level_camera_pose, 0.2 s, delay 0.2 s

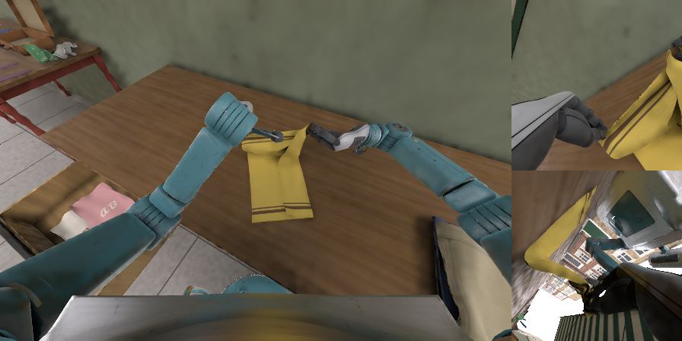R 172 343 390, -80 -1 60, -59 -17 -79, 0, tips 18 44 125, 23 55 127, 3 44 122. L -29 350 386, -1 97 26, 2 26 -97, 0, tips 15 -44 124, 22 -50 126, 4 -45 125. Base. Head 0 55. Camera 1288, 0 82 57, 100 0 0
R543586348420499560441483421000t500500500i500500500m500500500 L493588347499597526502526403000t500500500i500500500m500500500 B500500500 E500500

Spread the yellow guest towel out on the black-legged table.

R543587352420509560441467426000t503538478i495467483m502495496 L493590351499597525503525403000t505465480i496527485m501511493
